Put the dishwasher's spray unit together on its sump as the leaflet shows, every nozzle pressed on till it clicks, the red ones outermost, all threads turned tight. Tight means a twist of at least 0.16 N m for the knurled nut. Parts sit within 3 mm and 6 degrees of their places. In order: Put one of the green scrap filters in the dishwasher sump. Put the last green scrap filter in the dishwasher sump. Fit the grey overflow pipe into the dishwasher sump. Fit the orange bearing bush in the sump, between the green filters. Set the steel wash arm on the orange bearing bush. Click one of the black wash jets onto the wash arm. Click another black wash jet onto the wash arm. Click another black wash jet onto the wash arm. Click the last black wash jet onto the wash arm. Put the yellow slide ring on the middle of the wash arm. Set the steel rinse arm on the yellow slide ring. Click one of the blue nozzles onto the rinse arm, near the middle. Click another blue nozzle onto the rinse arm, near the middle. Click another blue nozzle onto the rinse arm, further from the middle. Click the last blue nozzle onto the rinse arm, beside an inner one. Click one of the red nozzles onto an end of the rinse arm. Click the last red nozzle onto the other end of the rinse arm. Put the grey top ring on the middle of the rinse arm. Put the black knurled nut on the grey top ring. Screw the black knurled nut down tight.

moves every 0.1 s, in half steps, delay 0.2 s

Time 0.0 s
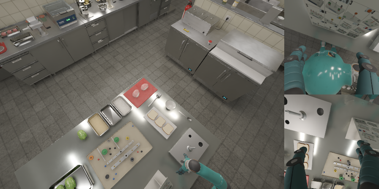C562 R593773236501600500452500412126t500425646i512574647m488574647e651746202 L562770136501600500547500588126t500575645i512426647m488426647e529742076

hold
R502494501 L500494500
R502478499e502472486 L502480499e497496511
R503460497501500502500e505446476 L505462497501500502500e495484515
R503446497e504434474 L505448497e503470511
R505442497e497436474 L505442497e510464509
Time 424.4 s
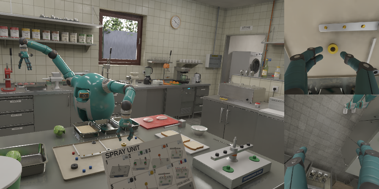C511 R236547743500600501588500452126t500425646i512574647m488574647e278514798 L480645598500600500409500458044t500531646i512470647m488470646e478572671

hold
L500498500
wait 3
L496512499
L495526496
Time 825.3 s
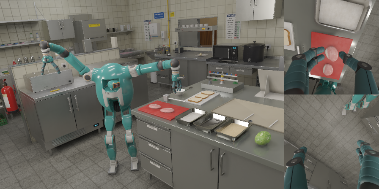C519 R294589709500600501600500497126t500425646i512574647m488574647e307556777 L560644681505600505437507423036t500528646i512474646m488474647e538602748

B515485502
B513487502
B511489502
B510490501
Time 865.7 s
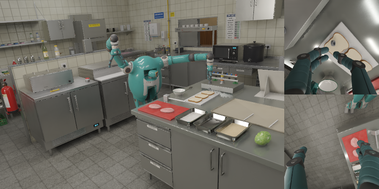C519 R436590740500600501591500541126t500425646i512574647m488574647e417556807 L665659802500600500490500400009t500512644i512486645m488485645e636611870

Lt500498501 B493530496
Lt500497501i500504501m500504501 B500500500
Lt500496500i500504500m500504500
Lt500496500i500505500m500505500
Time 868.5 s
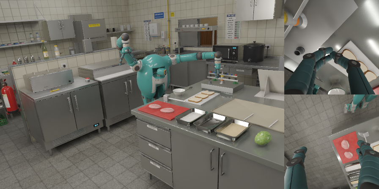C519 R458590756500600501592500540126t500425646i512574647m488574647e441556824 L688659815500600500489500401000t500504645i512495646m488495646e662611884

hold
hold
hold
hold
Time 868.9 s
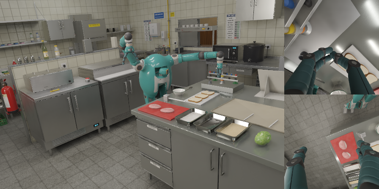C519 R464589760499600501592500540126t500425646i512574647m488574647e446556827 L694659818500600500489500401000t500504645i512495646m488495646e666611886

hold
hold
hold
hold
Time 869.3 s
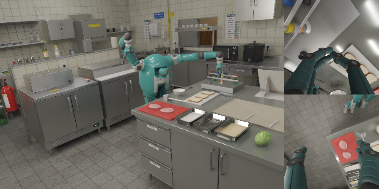C519 R463590759500600501592500540126t500425646i512574647m488574647e446556827 L693659817500600500489500401000t500504645i512495646m488495646e666611886

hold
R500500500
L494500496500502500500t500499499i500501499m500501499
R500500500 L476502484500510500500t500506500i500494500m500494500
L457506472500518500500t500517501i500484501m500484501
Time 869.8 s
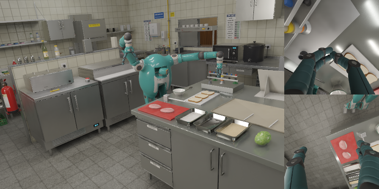C519 R463590760500600501592500540126t500425646i512574647m488574647e446556827 L694659817500600500489500401000t500504645i512495646m488495646e666611886

L440520463500528500500t500521501i500482501m500482501
L430534459500534500500t500518500i500483500m500484500
L424544461500536500500t500510500i500490500
L425550467500538500500
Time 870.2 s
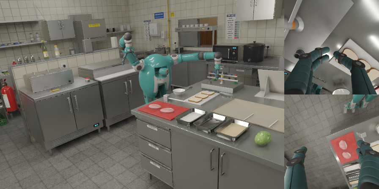C519 R463590760500600501592500540126t500425646i512574647m488574647e446556827 L685661812500600500476500403017t500517646i512483647m488483647e666612883

L432558475500538500500t500502500
L443562482498534501500
L463556487498526501500
L480546493500516500500
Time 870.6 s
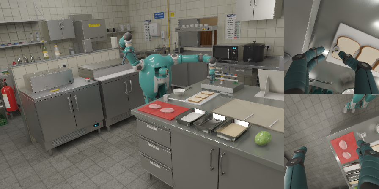C519 R463590760500600501592500540126t500425646i512574647m488574647e446556827 L671670806500600501453501412035t500527645i512474647m488474646e664617879

L492524497500508500500
L498508501
hold
hold
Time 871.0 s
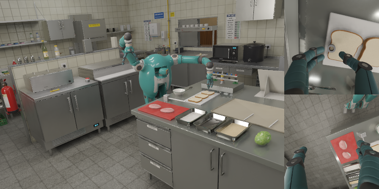C519 R463590760500600501592500540126t500425646i512574647m488574647e446556827 L664682803500600500438500421036t500528645i512474647m488474646e664622878

L500512500
L499526498
L499532498
L500530500
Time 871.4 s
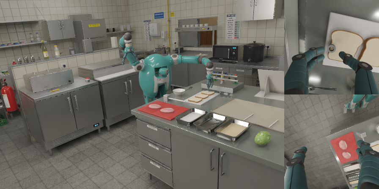C519 R463590760500600501592500540126t500425646i512574647m488574647e446556827 L664682803500600500438500421036t500528645i512474647m488474646e664622878

L500526500
L500518500
hold
L500502500
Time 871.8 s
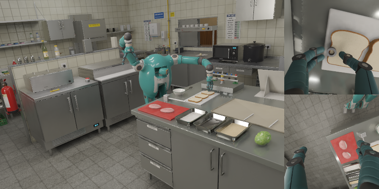C519 R463590760500600501592500540126t500425646i512574647m488574647e446556827 L664689803500600500438500421036t500528645i512474647m488474646e663625878

hold
hold
L500502500
L500506500
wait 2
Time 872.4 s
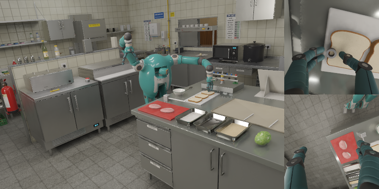C519 R463590760500600501592500540126t500425646i512574647m488574647e446556827 L664690803500600500438500421036t500528645i512474647m488474646e663626878

hold
L500502500
L500506500
hold
hold
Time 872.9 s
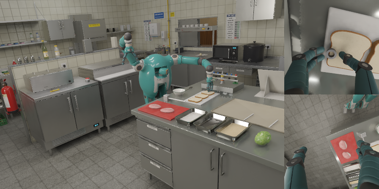C519 R463590760500600501592500540126t500425646i512574647m488574647e446556827 L664691803500600500438500421036t500528645i512474647m488474646e663626878

hold
L500502500
L500506500
hold
Lt500500501
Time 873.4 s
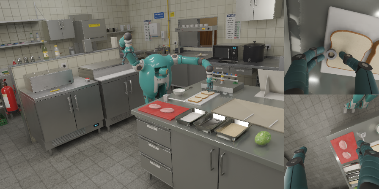C519 R463590760500600501592500540126t500425646i512574647m488574647e446556827 L664692803500600500438500421036t500528645i512474647m488474646e663626878

hold
hold
hold
hold
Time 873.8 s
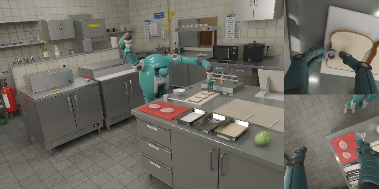C519 R463590760500600501592500540126t500425646i512574647m488574647e446556827 L664692803500600500438500421036t500527646i512474647m488474646e663627877

L500504500
L500506500
Lt500501500
hold
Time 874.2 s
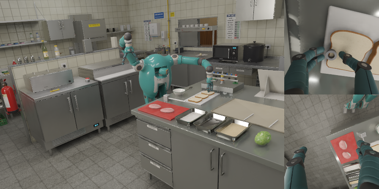C519 R463590760500600501592500540126t500425646i512574647m488574647e446556827 L664692803500600500438500421036t500527646i512474647m488474646e663627878

hold
hold
Lt500501499
hold
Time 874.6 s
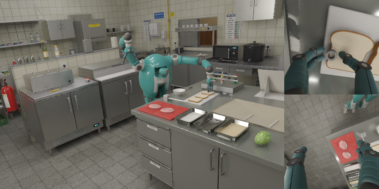C519 R463590760500600501592500540126t500425646i512574647m488574647e446556827 L664693803500600500438500421036t500527646i512474647m488474646e663627878

L500488500
L500456500t500501500
L502438499
L500460500t500500501
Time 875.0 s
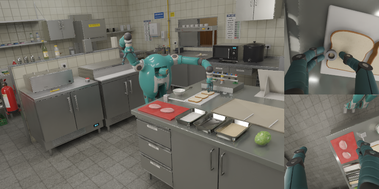C519 R463590760500600501592500540126t500425646i512574647m488574647e446556827 L663692803500600500438500421037t500528645i512474647m488474646e663626878

hold
hold
Lt500499500
hold
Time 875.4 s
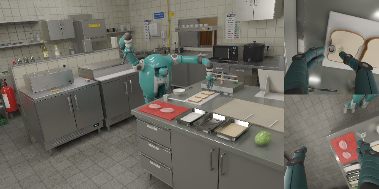C519 R463590760500600501592500540126t500425646i512574647m488574647e446556827 L663684803500600500438500421037t500528645i512474647m488474646e664623878

hold
hold
hold
hold
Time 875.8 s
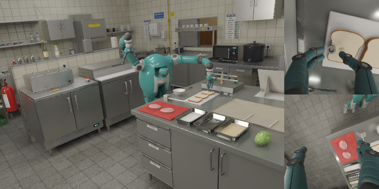C519 R463590760500600501592500540126t500425646i512574647m488574647e446556827 L664684803500600500438500421037t500528646i512474647m488474646e664623878

hold
hold
hold
hold
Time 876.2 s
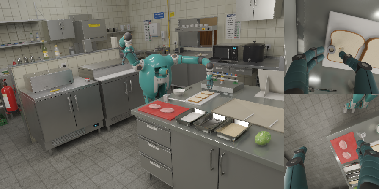C519 R463590760500600501592500540126t500425646i512574647m488574647e446556827 L664684803500600500438500421036t500528646i512474647m488474646e664623878

hold
hold
hold
hold
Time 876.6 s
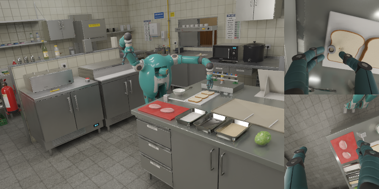C519 R463590760500600501592500540126t500425646i512574647m488574647e446556827 L664684803500600500438500421036t500528646i512474647m488474646e664623878

hold
hold
hold
hold
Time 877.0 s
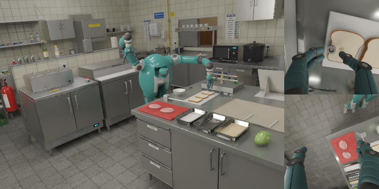C519 R463590760500600501592500540126t500425646i512574647m488574647e446556827 L664684803500600500438500421036t500528646i512474647m488474646e664623878

hold
hold
hold
hold
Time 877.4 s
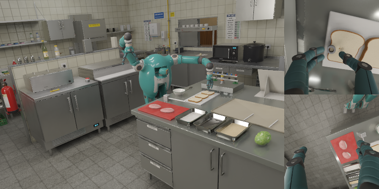C519 R463590760500600501592500540126t500425646i512574647m488574647e446556827 L664684803500600500438500421036t500528646i512474647m488474646e664623878

hold
hold
hold
hold
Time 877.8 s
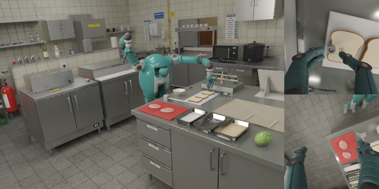C519 R463590760500600501592500540126t500425646i512574647m488574647e446556827 L664684803500600500438500421036t500528646i512474647m488474646e664623878

hold
hold
hold
hold
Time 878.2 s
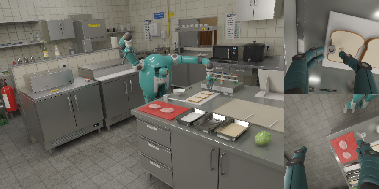C519 R463590760500600501592500540126t500425646i512574647m488574647e446556827 L664684803500600500438500421036t500528646i512474647m488474646e664623878

hold
hold
hold
hold
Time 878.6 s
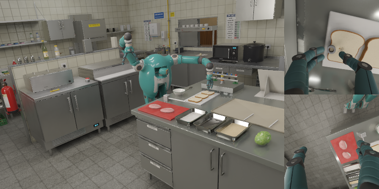C519 R463590760500600501592500540126t500425646i512574647m488574647e446556827 L664684803500600500438500421036t500528646i512474647m488474646e664623878

hold
hold
hold
hold
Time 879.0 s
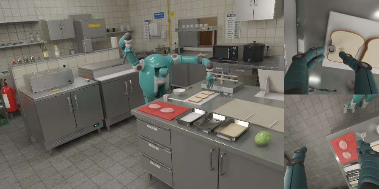C519 R463590760500600501592500540126t500425646i512574647m488574647e446556827 L664684803500600500438500421036t500528646i512474647m488474646e664623878

hold
hold
hold
hold
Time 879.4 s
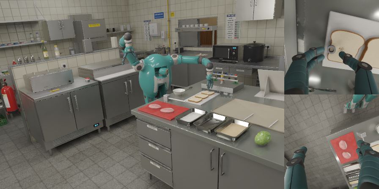C519 R463590760500600501592500540126t500425646i512574647m488574647e446556827 L664684803500600500438500421036t500528646i512474647m488474646e664623878

hold
hold
hold
hold
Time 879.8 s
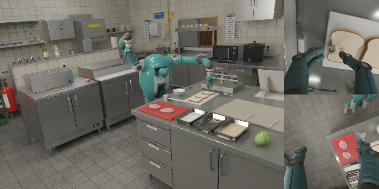C519 R463590760500600501592500540126t500425646i512574647m488574647e446556827 L664684803500600500438500421036t500528646i512474647m488474646e664623878

hold
hold
hold
hold
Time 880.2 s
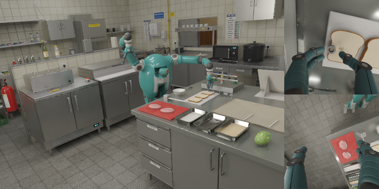C519 R463590760500600501592500540126t500425646i512574647m488574647e446556827 L664684803500600500438500421036t500528646i512474647m488474646e664623878

hold
hold
hold
hold
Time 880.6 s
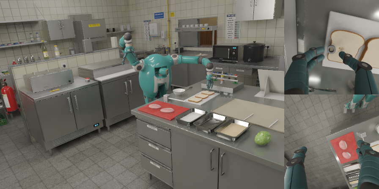C519 R463590760500600501592500540126t500425646i512574647m488574647e446556827 L664684803500600500438500421036t500528646i512474647m488474646e664623878

hold
hold
hold
hold
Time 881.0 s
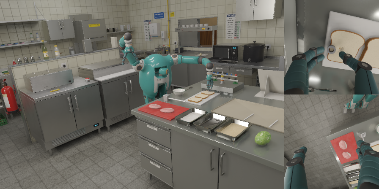C519 R463590760500600501592500540126t500425646i512574647m488574647e446556827 L664684803500600500438500421036t500528646i512474647m488474646e664623878

hold
hold
hold
hold
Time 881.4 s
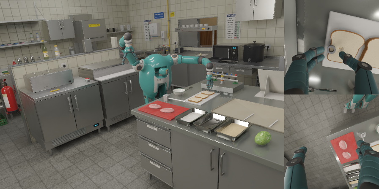C519 R463590760500600501592500540126t500425646i512574647m488574647e446556827 L664684803500600500438500421036t500528646i512474647m488474646e664623878

hold
hold
hold
hold
hold
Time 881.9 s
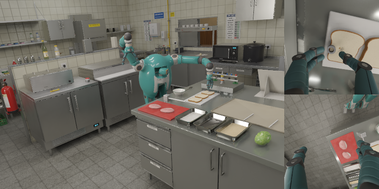C519 R463590760500600501592500540126t500425646i512574647m488574647e446556827 L664684803500600500438500421036t500528646i512474647m488474646e664623878

hold
hold
hold
hold
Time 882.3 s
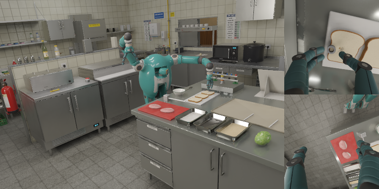C519 R463590760500600501592500540126t500425646i512574647m488574647e446556827 L664684803500600500438500421036t500528646i512474647m488474646e664623878

hold
L500502500
L500512500
L500522500
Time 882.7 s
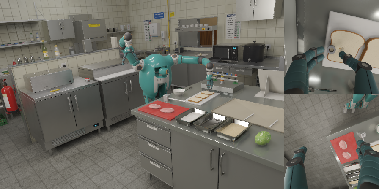C519 R463590760500600501592500540126t500425646i512574647m488574647e446556827 L664684803500600500438500421036t500528646i512474647m488474646e664623878

L500522500
L500518500
L499514498
L499512498
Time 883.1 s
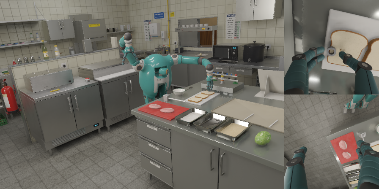C519 R463590760500600501592500540126t500425646i512574647m488574647e446556827 L664688803500600500438500421036t500528646i512474647m488474646e663624878

L500508500
hold
hold
hold
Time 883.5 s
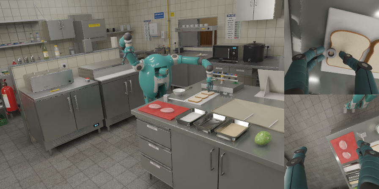C519 R463590760500600501592500540126t500425646i512574647m488574647e446556827 L663690803500600500438500421036t500528646i512474647m488474646e663626877

hold
hold
hold
hold
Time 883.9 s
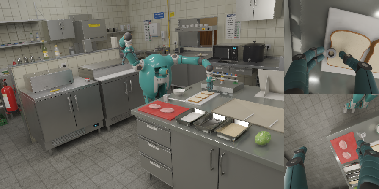C519 R463590760500600501592500540126t500425646i512574647m488574647e446556827 L663690803500600500438500421036t500528646i512474647m488474646e663626878

hold
hold
hold
Lt500496500i500505500m500504500
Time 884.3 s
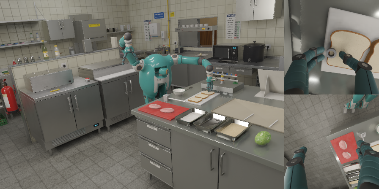C519 R463590760500600501592500540126t500425646i512574647m488574647e446556827 L663690803500600500438500421036t500528646i512474647m488474646e663626878

L497498499t500495500
Lt500495500i500505500m500504500
L498500501t500495500i500505500m500504500
L500502500t500495500i500505500m500504500
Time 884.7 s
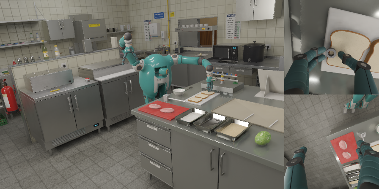C519 R463590760500600501592500540126t500425646i512574647m488574647e446556827 L663690803500600500438500421030t500524646i512478647m488477646e663626878

Lt500495500i500505500m500504500
L500502500t500498500i500506500m500504500
Lt500501500i500501500m500504501
Li500500499m500504500
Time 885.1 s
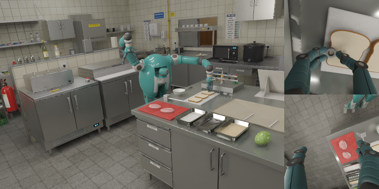C519 R463590760500600501592500540126t500425646i512574647m488574647e446556827 L663690803500600500438500421021t500520646i512481647m488481646e663626877

Lm500505500
Lm500506499
Lm500503500
Lt500495498i500503499m500502499
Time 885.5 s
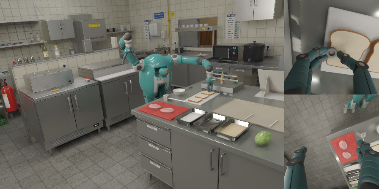C519 R463590760500600501592500540126t500425646i512574647m488574647e446556827 L663690803500600500438500421021t500521646i512481647m488484647e663626878

L500496500
L500488500
L500476500
L500460500t500496499i500504499m500502499
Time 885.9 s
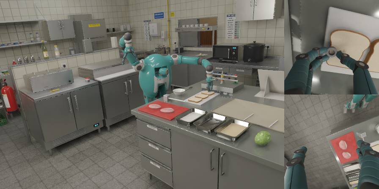C519 R463590760500600501592500540126t500425646i512574647m488574647e446556827 L663690803500600500438500421019t500520645i512481646m488487646e663626878

L500448500
L500448500
L500458500
L500476500t500496499
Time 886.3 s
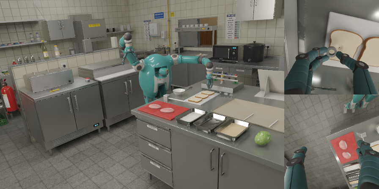C519 R463590760500600501592500540126t500425646i512574647m488574647e446556827 L663681803500600500438500421018t500520645i512481646m488487646e664622878

hold
hold
hold
hold
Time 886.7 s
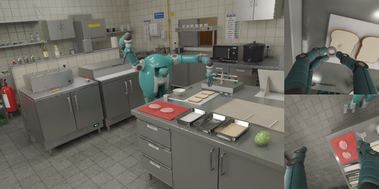C519 R463590760500600501592500540126t500425646i512574647m488574647e446556827 L663676803500600500438500421018t500519645i512481646m488487646e664620878

Lt500495499i500505499
hold
hold
Lm500503499
